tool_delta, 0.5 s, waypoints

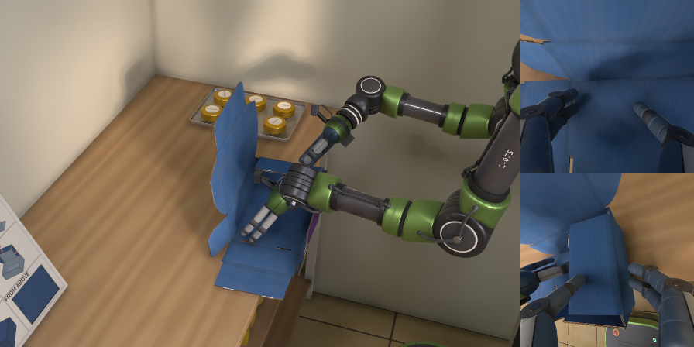R 146 1007 1442, -62 77 -15, 26 39 88, 61, tips 0 -40 146, 12 38 147, -12 38 147. L 32 1072 1287, -50 85 17, 37 3 93, 77, tips 0 46 145, 12 -48 147, -12 -47 147. Base. Camera 1094, 2 59 81, 100 -4 0

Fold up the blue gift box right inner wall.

R526481461486500492521t500488500i500510500m500510500 L498500502501500501541t500526500i500481500m500474499 B500500500
